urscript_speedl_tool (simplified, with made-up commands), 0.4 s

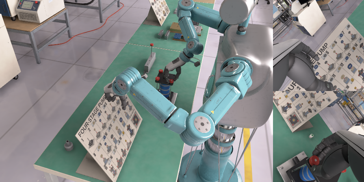R 200 793 1117, 0 100 0, -100 0 -5, 20, tips 9 29 123, 24 65 126, 6 63 124. L -82 675 781, 9 99 11, 79 0 -61, 44, tips 15 -6 124, 15 -87 125, 6 -44 74. Base. Camera 1783, 0 62 79, 100 0 0

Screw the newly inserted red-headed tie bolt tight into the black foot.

right: speedl(in_tool([-0.002, 0.000, 0.008, 0.00, 0.00, -1.63]), a=5)
right: rq_move(171)
right: set_thumb([0.012, -0.009, 0.004])
right: set_index([0.000, 0.005, 0.000])
right: set_middle([0.000, 0.021, 0.004])
left: speedl(in_tool([0.000, 0.000, 0.000, 0.00, 0.00, 0.00]), a=5)
left: rq_move(138)
left: set_thumb([0.000, 0.000, 0.000])
left: set_index([0.000, 0.000, 0.000])
left: set_middle([0.000, 0.000, 0.000])
set_base([0.000, 0.000, 0.000])
